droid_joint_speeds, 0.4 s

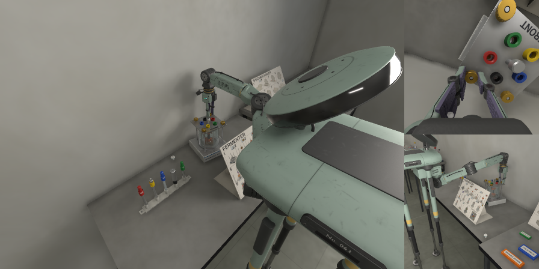R joints 59 115 -95 64 115 -97 164, 782 -264 231, 0 0 -100, -36 93 0, 24. Torso joints 614. Base. Camera 19 437 862, 61 -50 -61, -66 -75 -4

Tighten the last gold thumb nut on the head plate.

[0.00, -0.10, 0.16, -0.01, -0.16, -0.10, -2.00, 0.68, -0.002, 0.000, 0.000, 0.000]
